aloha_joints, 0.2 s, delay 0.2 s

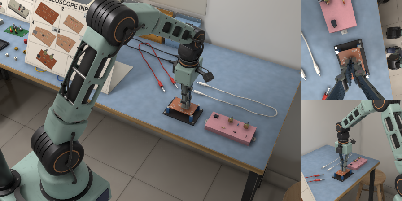R joints 17 28 8 100 -5 52 -104, 518 -93 833, 0 -1 -100, -99 -13 0, 3. Torso joints 222. Base. Camera -314 -563 1752, 58 43 -69, 60 -80 -1
[0.295, 0.488, 0.142, 1.745, -0.092, 0.911, -1.818, 0.02, 0.222, 0.000, 0.000, 0.000]

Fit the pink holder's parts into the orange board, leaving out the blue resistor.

[0.294, 0.487, 0.140, 1.746, -0.091, 0.910, -1.810, 0.13, 0.222, 0.000, 0.000, 0.000]
